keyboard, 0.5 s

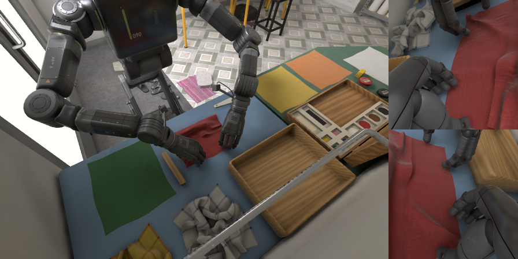R -32 642 326, 0 100 0, 100 0 -6, 53, tips 15 13 124, 21 80 125, 4 81 125, -13 81 122, -27 83 109. L 114 644 407, 0 100 0, 40 0 92, 52, tips 15 -13 125, 21 -80 125, 4 -80 125, -12 -81 122, -28 -83 109. Base. Camera 663, -2 82 57, 100 2 0

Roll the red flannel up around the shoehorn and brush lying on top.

R> a1 f8 w1 l1 x1 L> d1 f6 x1
